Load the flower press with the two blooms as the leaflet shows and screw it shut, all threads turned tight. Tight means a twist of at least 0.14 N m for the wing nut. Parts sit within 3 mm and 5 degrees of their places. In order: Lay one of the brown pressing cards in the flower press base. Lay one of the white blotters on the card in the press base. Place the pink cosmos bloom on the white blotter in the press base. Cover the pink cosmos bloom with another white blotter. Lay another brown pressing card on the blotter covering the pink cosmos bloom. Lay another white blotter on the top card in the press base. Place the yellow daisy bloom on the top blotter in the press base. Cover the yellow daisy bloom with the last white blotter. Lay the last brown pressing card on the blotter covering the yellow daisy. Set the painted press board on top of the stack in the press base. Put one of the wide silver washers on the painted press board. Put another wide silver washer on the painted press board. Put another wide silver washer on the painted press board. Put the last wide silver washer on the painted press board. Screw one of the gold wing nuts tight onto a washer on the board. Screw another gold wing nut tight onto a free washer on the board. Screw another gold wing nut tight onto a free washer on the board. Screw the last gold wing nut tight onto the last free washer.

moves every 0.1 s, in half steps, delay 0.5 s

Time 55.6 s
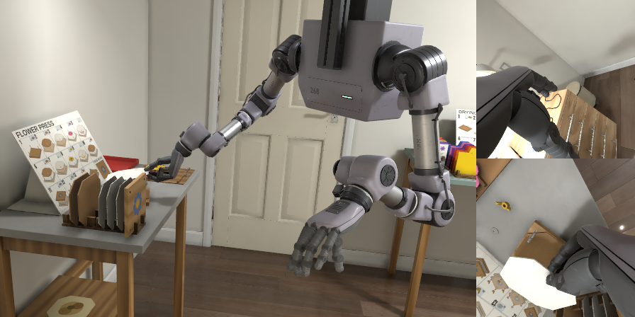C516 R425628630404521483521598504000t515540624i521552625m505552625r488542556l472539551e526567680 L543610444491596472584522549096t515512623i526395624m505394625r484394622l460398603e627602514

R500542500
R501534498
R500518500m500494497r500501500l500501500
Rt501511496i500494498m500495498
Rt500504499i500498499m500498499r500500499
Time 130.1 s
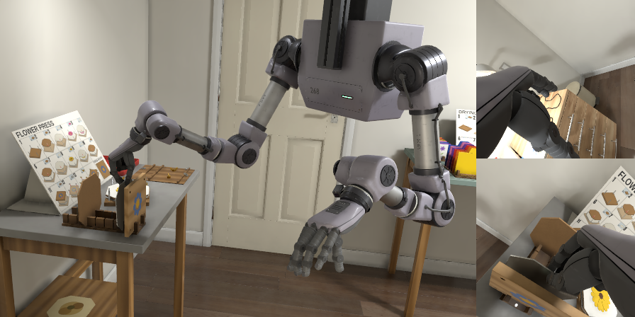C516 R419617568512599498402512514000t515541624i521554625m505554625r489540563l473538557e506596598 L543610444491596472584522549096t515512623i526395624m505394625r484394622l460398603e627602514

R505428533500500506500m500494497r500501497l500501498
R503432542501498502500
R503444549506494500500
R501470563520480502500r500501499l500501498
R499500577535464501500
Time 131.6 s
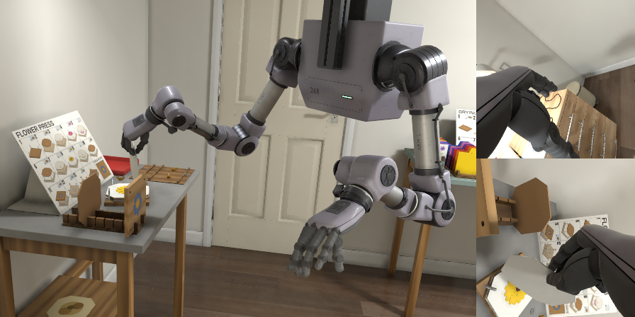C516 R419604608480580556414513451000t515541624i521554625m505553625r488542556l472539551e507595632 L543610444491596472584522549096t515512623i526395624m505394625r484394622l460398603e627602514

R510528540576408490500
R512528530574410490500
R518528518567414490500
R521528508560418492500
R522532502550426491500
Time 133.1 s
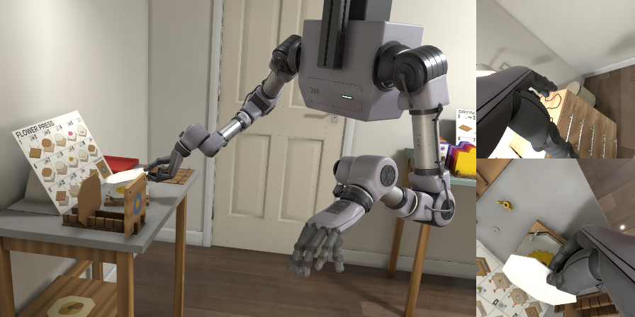C516 R424628630404520483520598504000t515541624i521554625m505553625r488542556l472539551e526567680 L543610444491596472584522549096t515512623i526395624m505394625r484394622l460398603e627602514

R502536501505500504500
R501536498
R500532500
R500520500
Rt501510497i500495499m500496498r500501500l500501500
Rt500503499i500498499m500498499r500501500
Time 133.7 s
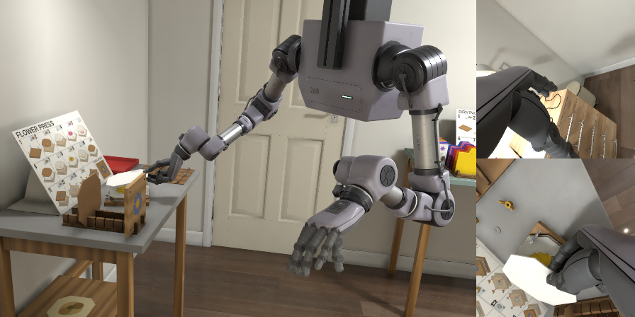C516 R424632631404519482518598508000t515541624i521554625m505553625r488542556l472539551e529572677 L543610444491596472584522549096t515512623i526395624m505394625r484394622l460398603e627602514

Rt500499500i500500499m500501500r500499500l500499500
Ri500501500r500499500l500499500
Rt500499500i500501500m500501500
Ri500501500m500501500
Rt500497500i500503500m500503500
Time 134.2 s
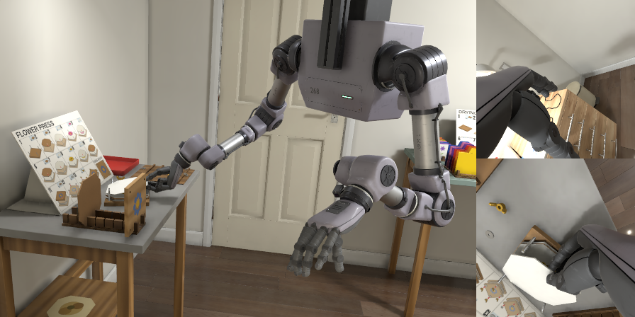C516 R424638630403518482517598509000t515541624i521554625m505553625r488542556l472539551e532579671 L543610444491596472584522549096t515512623i526395624m505394625r484394622l460398603e627602514

Rt500497500m500504500
Ri500503500m500503500
Rt500498500
R500500500501500498500
R499500502501500488500
R500498500502500478500
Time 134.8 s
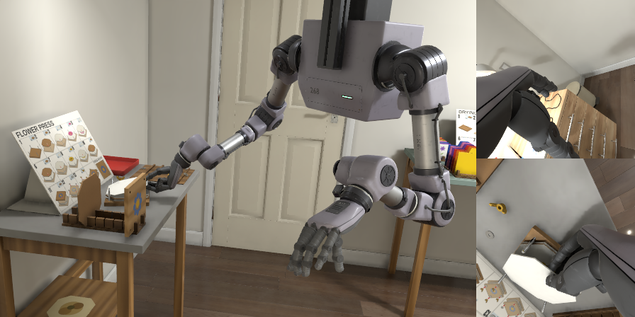C516 R424638630403519482517598509002t515539624i521556625m505555625r488542556l473539551e532579671 L543610444491596472584522549096t515512623i526395624m505394625r484394622l460398603e627602514

R498496499500502469500
R500498500502504463500
R500498500503504461500i500499500
R502500499502502463500
R506500500500502469500
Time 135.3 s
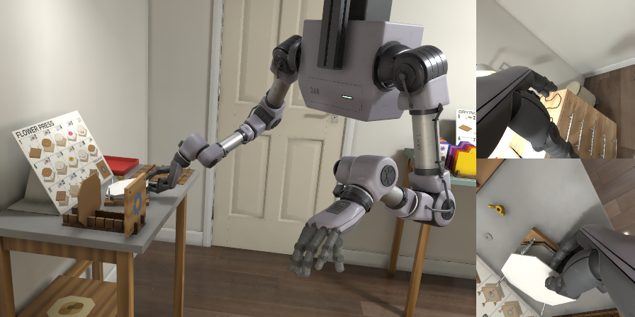C516 R424638631404524483522597509009t515535624i522559625m505558625r488542556l473539551e531579672 L543610444491596472585522549096t515512623i526395624m505394625r484394622l460398603e627602514

R508502500502502478500
R510502503502500484500
R512504501501500490500
R510502503500500494500
R508504502501500496500r500499503l500500502
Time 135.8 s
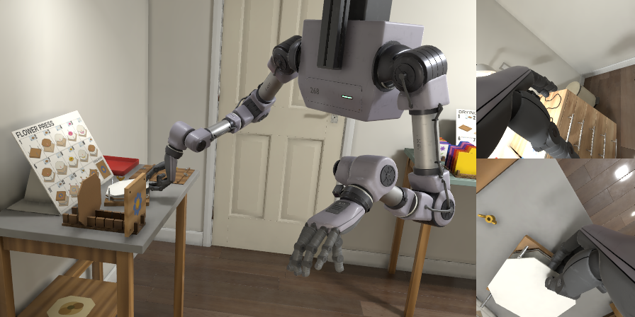C516 R425639631416552485551585510008t515535624i521559625m505559625r488542556l473539551e519573674 L543610444491596472584522549096t515512623i526395624m505394625r484394622l460398603e627602514

R504502501t500499500i500501500r500499505l500499505
Rm500501500r500499505l500500506
Rr500499506l500499505
Rr500499505l500499504
R500498500
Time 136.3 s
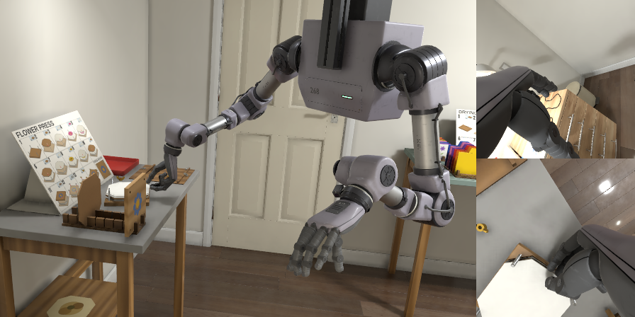C516 R428640631422561486560579510008t515535624i521558625m505558625r488542556l473539551e516570675 L543610444491596472584522549096t515512623i526395624m505394625r484394622l460398603e627602514

R504484501r500500502
R505466504500502500500t500499500i500501500m500501500
R497446510497514503500r500500501
R482434514491530510500
R457440521481560517500
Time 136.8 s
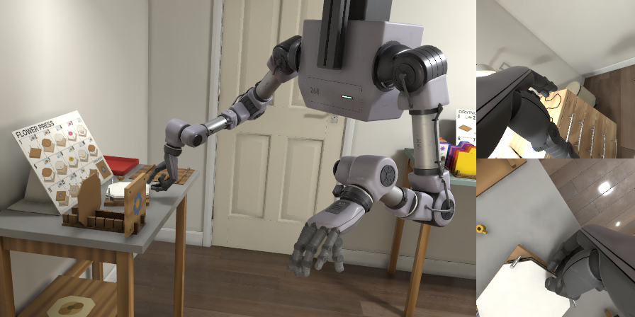C516 R428640631422562486561579511010t515534624i522559625m505559625r489540564l473537558e516571674 L543610444491596472584522549096t515512623i526395624m505394625r484394622l460398603e627602514

R437454524468586524500
R428466526461602527500
R429474524457606527500
R434482513453610526500
R443490494450606523500
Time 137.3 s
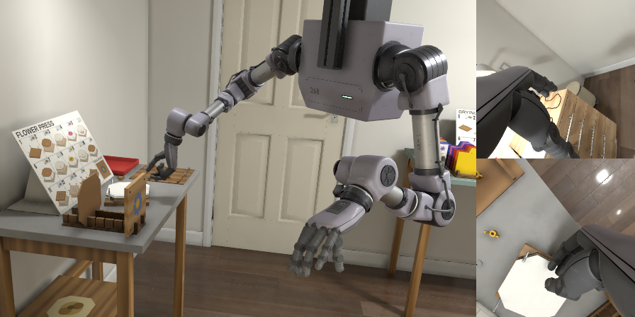C516 R426628634418557496557582499012t514534624i522560625m505560625r489540566l473537559e508552682 L543610445491596472584522549096t515512623i526395624m505394625r484394622l460398603e627602514

R449498467444606522500
R456502444443602519500
R457500409437602516500
R458494382434598513500
R459482358435592511500
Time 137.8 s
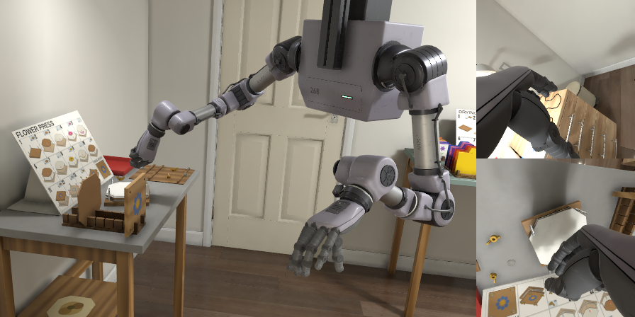C516 R409620642430549552505576435012t515533624i522560625m505560625r489540566l473537559e506562676 L543610445491596472584522549096t515512623i526395624m505394625r484394622l460398603e627602514

R460472346438586507500
R463456336438584505500
R466448341441580504500
R472452355445576505500
R479466374448570506500
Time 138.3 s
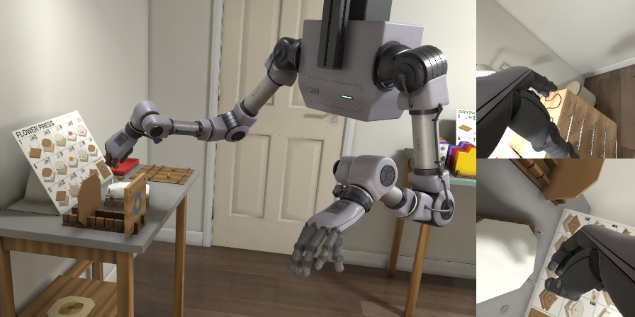C516 R399620622477576561432532434012t515533624i522560625m505560625r489540566l473537559e499585644 L543610444491595472584522549096t515512623i526395624m505394625r484394622l460398603e626602514

R490492418460556508500
R497512460471544506500
R501516488484524504500
hold
hold
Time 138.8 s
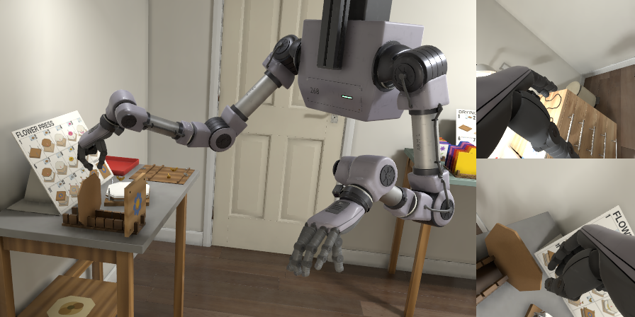C516 R392610581504598518401506488012t515534624i522560625m505560625r489540566l473537559e487585605 L543610444491595472584522549096t515512623i526395624m505394625r484394622l460398603e626602514

R498498501500500500500
R499500502
hold
R500510500
R500520500
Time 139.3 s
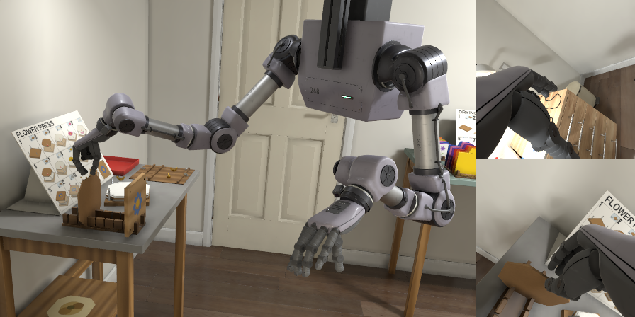C516 R391611572503600499401503513012t515534624i522560625m505560625r489540566l473537559e488584597 L543610444491596472584522549096t515512623i526395624m505394625r484394622l460398603e627602514

R502528501
R502526501
R502516501500502500500
hold
hold
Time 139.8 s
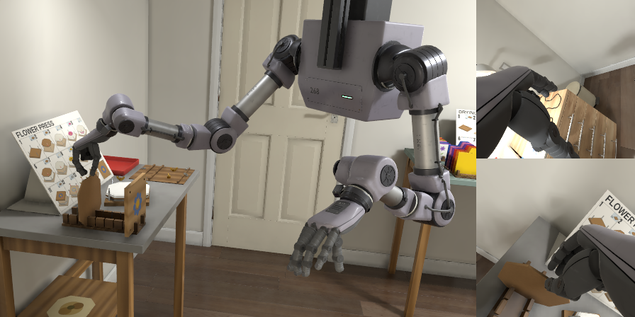C516 R391612572503600499401503514012t515534624i522560625m505560625r489540566l473537559e488584597 L543610444491596472584522549096t515512623i526395624m505394625r484394622l460398603e627602514

hold
Rt500504500i500498500m500497500
Rt500505500i500496500m500495500
Rt500505500
Rt500505500i500496500m500495500
Rt500505500i500496500m500495500
Rt501500500i500496500m500499500
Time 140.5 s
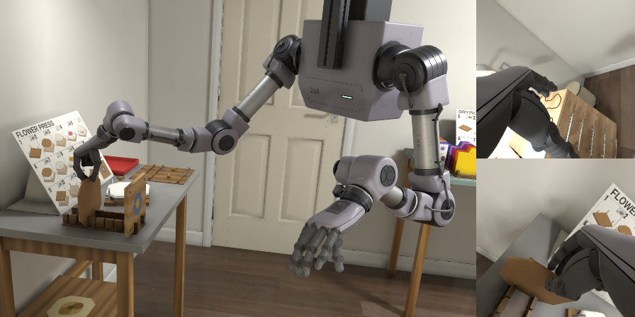C516 R391617572503600500401503514012t515534624i522560625m505560625r489540566l473537559e489585597 L543610444491596472584522549096t515512623i526395624m505394625r484394622l460398603e627602514

hold
R500502500t501508497i500499499m500496498
Rt501515495i500497498m500494497r500500497l500501498
Rt502519494i500495498m500492497l500500497
Rt502517494m500492496r500500497
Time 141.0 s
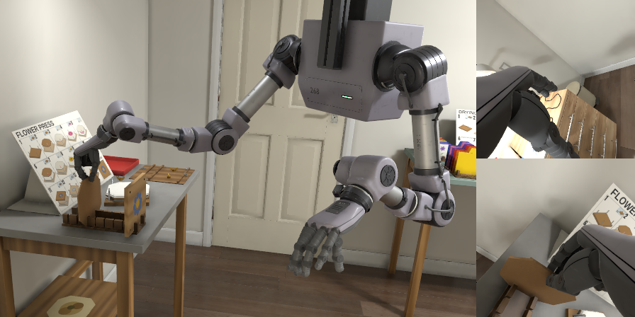C516 R391617572503600500401503514002t514539625i521555625m505555626r489540566l473537559e489585597 L543610444491596472584522549096t515512623i526395624m505394625r484394622l460398603e627602514

Rt502515495i499494498r500500497l500500498
Rr500500497l500500498
Rl500500498
Rr500500497l500500498
R500490500
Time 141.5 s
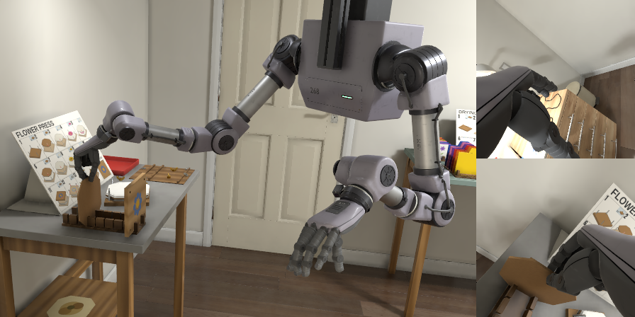C516 R391617572503600500401503514000t514540624i521555625m505554626r489540564l473538558e489585597 L543610444491596472584522549096t515512623i526395624m505394625r484394622l460398603e627602514

R500474500r500501497l500501498
R500452506
R501434519
R505436541507492498500r500501499l500501499
R512448568518482497500
